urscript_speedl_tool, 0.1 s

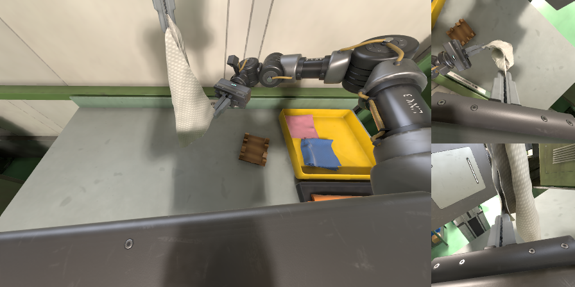R -1 317 305, -57 11 -82, -82 5 57, 2. L -82 99 307, 2 99 -17, -93 -5 -37, 2. Base. Head -5 58. Camera 602, 0 85 53, 100 0 0

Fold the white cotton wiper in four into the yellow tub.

speedl(in_tool([0.017, -0.021, -0.012, -0.15, -0.37, 0.21]), a=5) # right
rq_move(254) # right
speedl(in_tool([-0.017, 0.038, 0.005, 0.08, -0.01, -0.45]), a=5) # left
rq_move(254) # left
set_base([0.000, 0.000, 0.00])
set_head([0.00, 0.00])
